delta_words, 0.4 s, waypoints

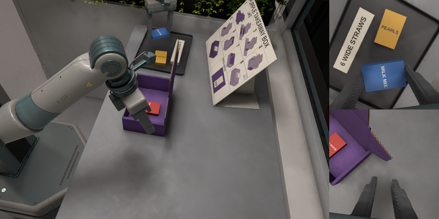R -12 583 394, 31 95 1, 48 -15 -87, 30. L 21 680 981, 0 100 0, -91 0 -41, 84. Base. Camera 1565, 5 79 61, 100 -7 0

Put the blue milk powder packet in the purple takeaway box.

R near 1 tipaway 0 L right 5 up 24 near 145 cw 27 close 1 B500500500
